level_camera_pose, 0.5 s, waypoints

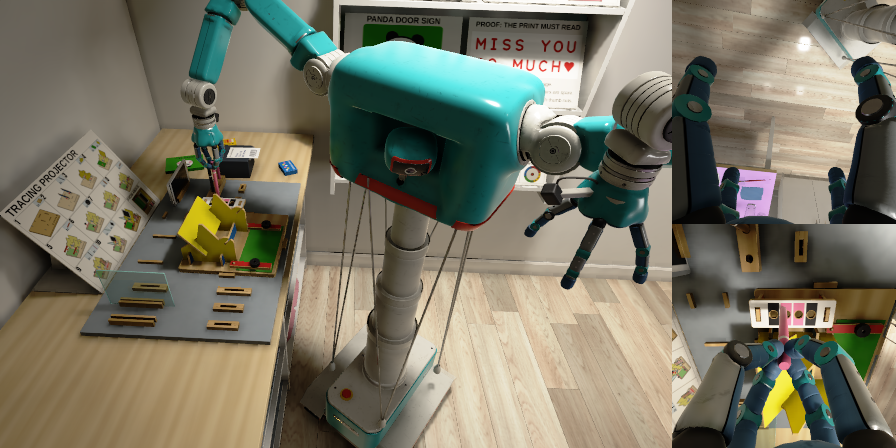R -347 644 1051, 0 100 1, 66 1 -75, 5, tips 0 -9 123, 10 0 123, 0 9 124, -9 0 123. L 362 398 433, 0 100 0, -78 0 62, 126, tips 0 73 123, 73 0 123, 0 -73 123, -73 0 123. Base. Camera 862, 1 63 77, 100 -2 0
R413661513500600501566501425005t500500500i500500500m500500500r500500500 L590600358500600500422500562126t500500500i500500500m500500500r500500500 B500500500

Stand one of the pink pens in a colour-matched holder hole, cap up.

R414661510500600501566501425000t500512494i484500491m500481489r516500490
